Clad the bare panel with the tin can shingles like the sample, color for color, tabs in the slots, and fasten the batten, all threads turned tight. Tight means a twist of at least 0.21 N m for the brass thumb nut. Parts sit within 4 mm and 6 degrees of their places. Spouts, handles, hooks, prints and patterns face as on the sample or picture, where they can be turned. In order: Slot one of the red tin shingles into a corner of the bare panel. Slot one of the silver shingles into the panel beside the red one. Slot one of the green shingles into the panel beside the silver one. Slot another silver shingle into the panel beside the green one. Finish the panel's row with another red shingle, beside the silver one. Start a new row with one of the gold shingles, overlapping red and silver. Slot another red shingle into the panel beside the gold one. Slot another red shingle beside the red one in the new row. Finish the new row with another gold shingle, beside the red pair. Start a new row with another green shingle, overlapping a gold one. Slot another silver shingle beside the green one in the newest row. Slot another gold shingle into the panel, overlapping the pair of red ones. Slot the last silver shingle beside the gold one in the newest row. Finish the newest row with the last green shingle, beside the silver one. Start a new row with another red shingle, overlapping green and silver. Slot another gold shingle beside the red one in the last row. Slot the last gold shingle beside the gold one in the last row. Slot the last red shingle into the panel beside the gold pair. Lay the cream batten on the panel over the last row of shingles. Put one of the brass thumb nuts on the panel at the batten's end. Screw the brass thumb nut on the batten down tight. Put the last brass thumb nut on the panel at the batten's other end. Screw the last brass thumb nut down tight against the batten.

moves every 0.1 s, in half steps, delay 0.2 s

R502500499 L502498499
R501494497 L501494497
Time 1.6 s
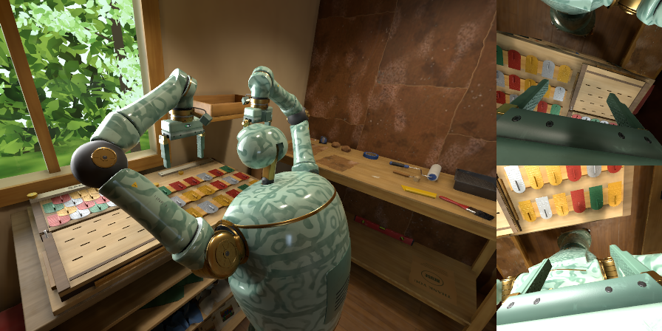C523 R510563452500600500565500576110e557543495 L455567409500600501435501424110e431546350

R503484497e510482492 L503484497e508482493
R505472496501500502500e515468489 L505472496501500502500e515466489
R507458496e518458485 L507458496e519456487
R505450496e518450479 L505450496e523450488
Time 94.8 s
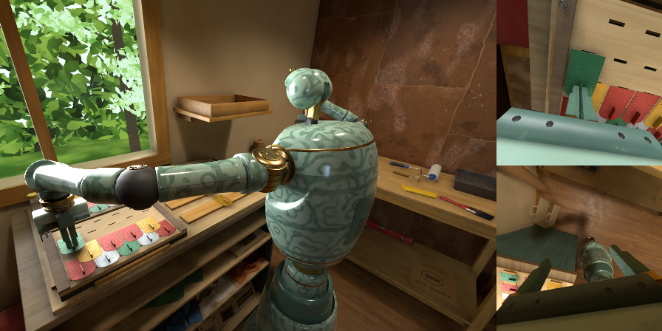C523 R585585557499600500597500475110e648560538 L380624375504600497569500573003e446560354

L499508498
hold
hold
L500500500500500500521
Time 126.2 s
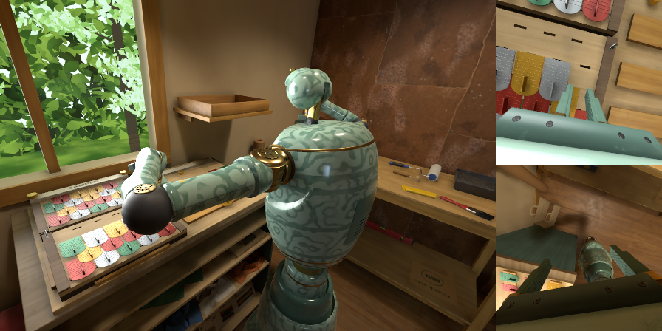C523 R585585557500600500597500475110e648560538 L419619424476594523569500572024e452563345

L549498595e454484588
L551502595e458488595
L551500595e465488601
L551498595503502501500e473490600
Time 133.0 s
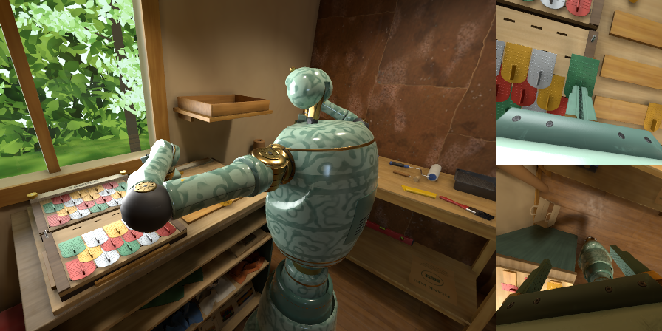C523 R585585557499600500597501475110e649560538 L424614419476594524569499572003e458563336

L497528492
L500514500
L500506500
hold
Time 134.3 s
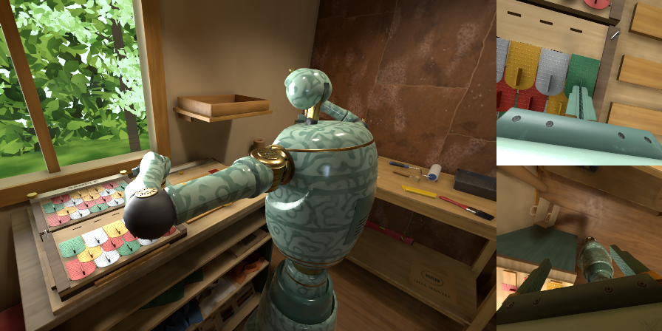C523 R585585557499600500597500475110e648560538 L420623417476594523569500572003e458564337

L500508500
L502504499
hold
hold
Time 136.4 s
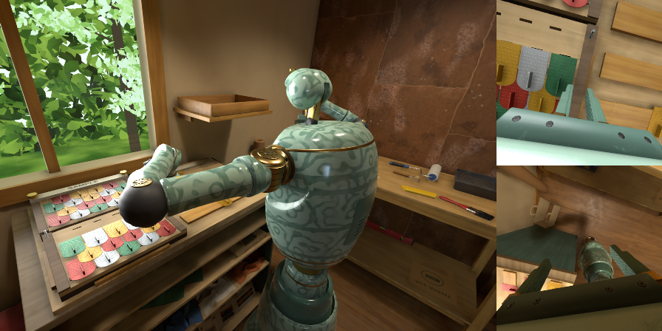C523 R585585557500600500597500475110e648560538 L430619430479596520569500572024e449561348

L565500579496500493500e458482593
L565500579496500493500
L564500577496500493500
L563500580496500493500
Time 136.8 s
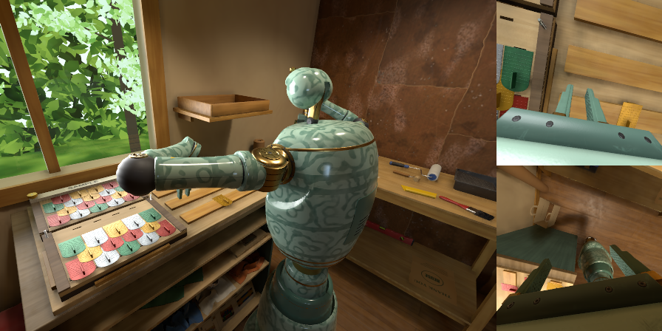C523 R585585557500600500597500475110e649559538 L444619448483597516569500572024e440556369

L563500580496500495500
L563498580496500495500
L564498577496500495500e505492608
L565498579496502495500
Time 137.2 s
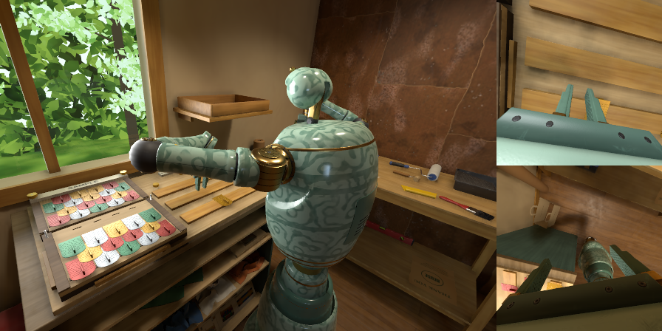C523 R585585557500600500597500475110e649559538 L458619466487598512569500572024e437555394

L563500580496502493500
L563500580496500493500
L563498578496500495500
L563498580496500495500
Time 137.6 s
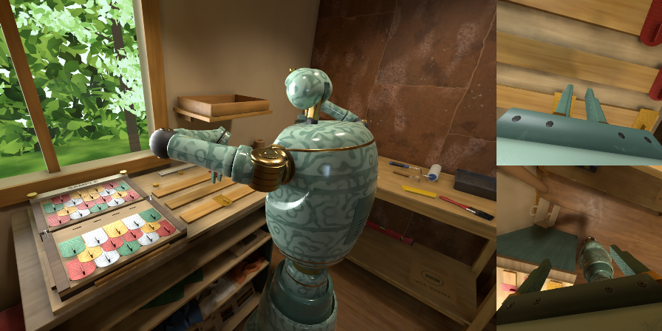C523 R585585557500600500597500475110e648560538 L472619484492599508569500572024e441555418

L563500580496500495500
L563500578496500495500
L563498578496500495500
L563500578498500494500
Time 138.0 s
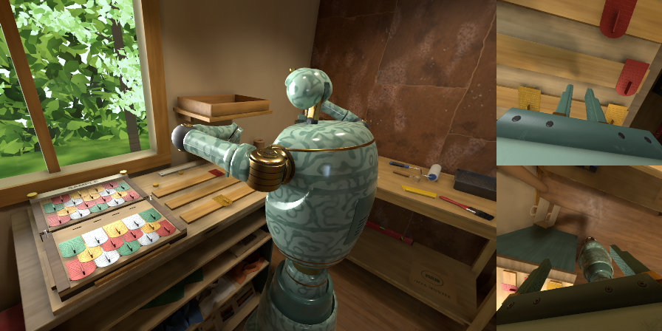C523 R585585557500600500597500475110e648560538 L487619502496600503569501572024e452556438

L557506576498500494500
L551514569496502495500
L532522544
L512528517502500499500
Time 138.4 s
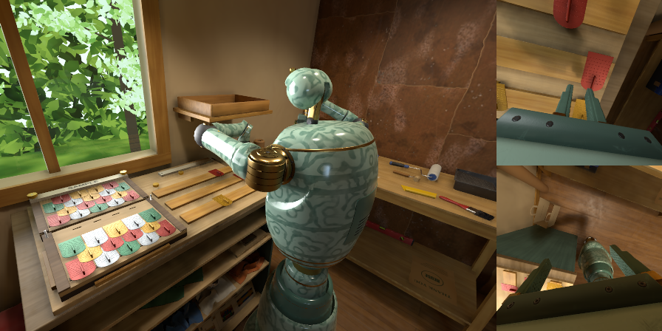C523 R585585557500600500597500475110e648560538 L500621518500600499570500572024e468559454

L499522504
L498510501
L499504498
L499502498
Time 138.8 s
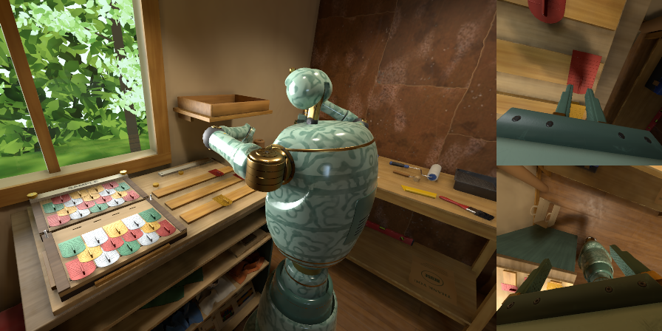C523 R585585557500600500597500475110e648560538 L502625521500600500569500572024e471562456

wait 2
L500500500
hold
L500502500
L502514499
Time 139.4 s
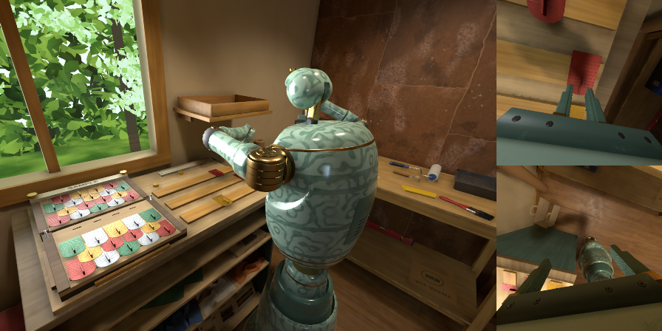C523 R585585557499600500597500475110e649560538 L502626521500600500569500572024e471562456

L504526499501498502500
L502524499
L502516499
L502508499
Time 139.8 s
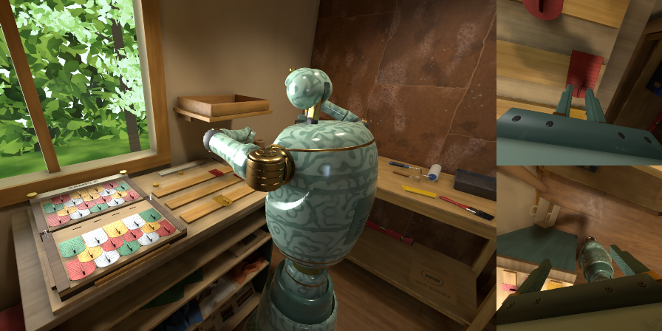C523 R585585557499600500597500475110e649560538 L502630521499600500569500573024e471565456

hold
hold
L499498498500500500476
hold
hold
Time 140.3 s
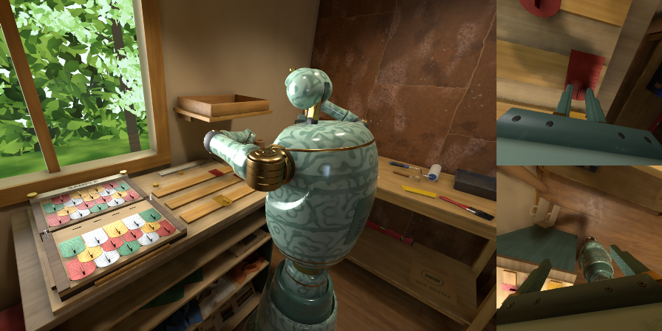C523 R585585557499600500597500475110e649560538 L502632521500600500569500573024e472565456

hold
L500496500
L500478500
L499456498
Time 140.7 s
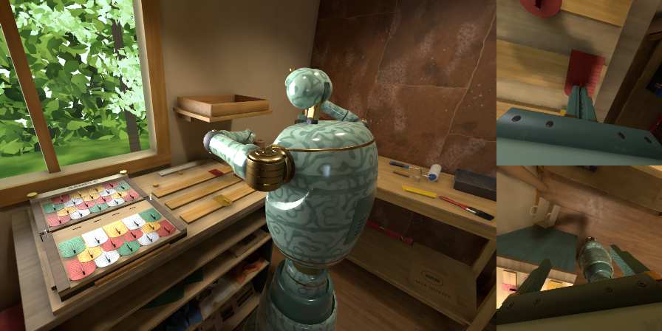C523 R585585557499600500597500475110e649560538 L502631521500600500569500573003e472565456

L489432487
L474420473
L453442450
L436470431497500499500
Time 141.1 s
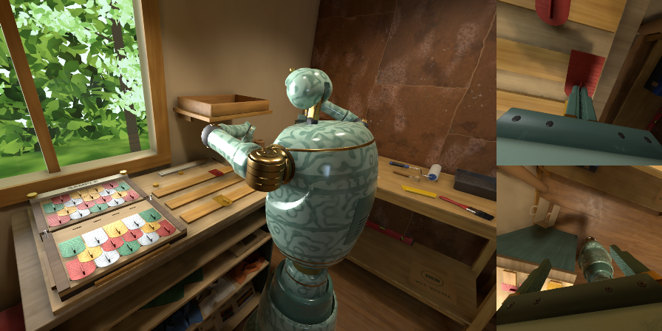C523 R585585557499600500597500475110e649560538 L499618518499600501569500572003e467557453

L427490421
L426498420497500499500
L426500420
L425500418497500499500
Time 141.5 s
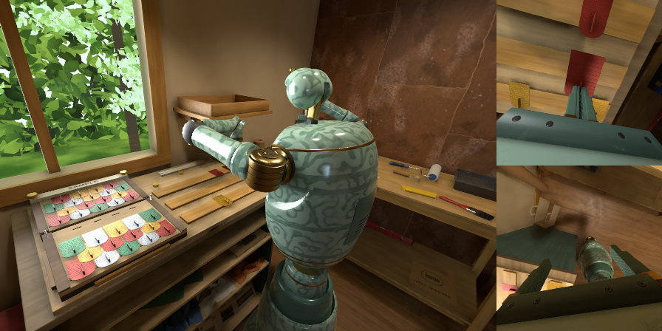C523 R585585557499600500597500475110e649560538 L484614502500600500569500572003e452553438

L425502418
L424502418
L424500420
L426500420497500499500
